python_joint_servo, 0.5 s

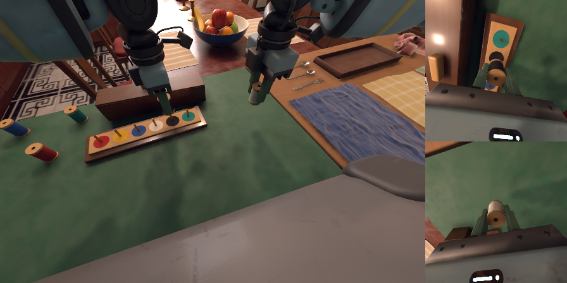R joints 147 48 -97 110 -75 93 -34, 494 -228 888, 0 0 -100, -100 -8 0, 33. L joints 146 12 -102 83 110 -85 -17, 543 14 871, 0 0 -100, -100 -8 0, 32. Torso joints 252. Base. Camera 227 -21 1138, 52 -16 -84, -30 -96 0
right.servo_j([2.566, 0.843, -1.699, 1.915, -1.302, 1.625, -0.587])
right.gripper.move(0.033)
left.servo_j([2.548, 0.203, -1.773, 1.450, 1.921, -1.487, -0.289])
left.gripper.move(0.032)
torso.move(0.252)
base.move(0.000, 0.000, 0.000)

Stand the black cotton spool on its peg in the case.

right.gripper.move(0.023)
left.servo_j([2.551, 0.203, -1.794, 1.461, 1.926, -1.465, -0.277])
left.gripper.move(0.000)
